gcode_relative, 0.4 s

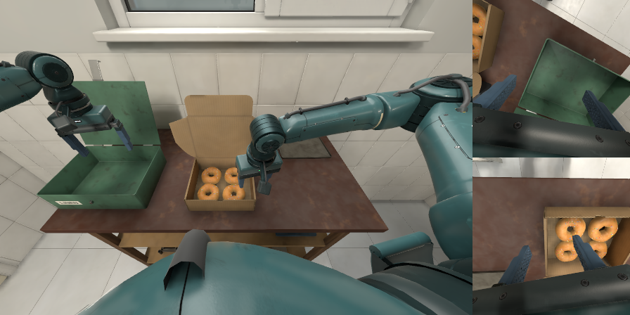R 383 -136 159, 17 0 -99, -1 100 0, 69. L 529 274 248, 0 0 -100, 0 100 0, 110. Base. Head -13 45. Camera 109 -18 556, 69 -16 -71, -22 -97 0

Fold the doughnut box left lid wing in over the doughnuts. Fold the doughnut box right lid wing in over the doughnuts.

M100 (base) 3.8 49.2 -9.6
